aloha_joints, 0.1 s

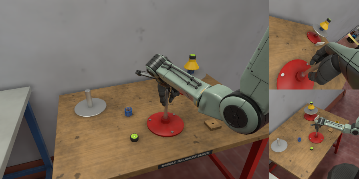R joints -24 5 91 -35 -84 70, 554 89 149, -1 0 -100, 69 -72 -1, 23, tips 19 35 149, 31 77 150, 8 77 150, -13 48 80. Torso joints 830. Base. Camera -183 350 669, 85 -13 -51, -17 -99 -4
[-0.412, 0.079, 1.594, -0.605, -1.458, 1.223, 0.20, 0.019, 0.035, 0.149, 0.031, 0.077, 0.150, 0.008, 0.077, 0.150, -0.013, 0.048, 0.080, 0.830, 0.000, 0.000, 0.000]

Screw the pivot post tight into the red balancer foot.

[-0.355, 0.004, 1.677, -0.507, -1.271, 0.918, 0.20, 0.019, 0.034, 0.149, 0.031, 0.077, 0.150, 0.008, 0.077, 0.149, -0.013, 0.048, 0.080, 0.830, 0.000, 0.000, 0.000]
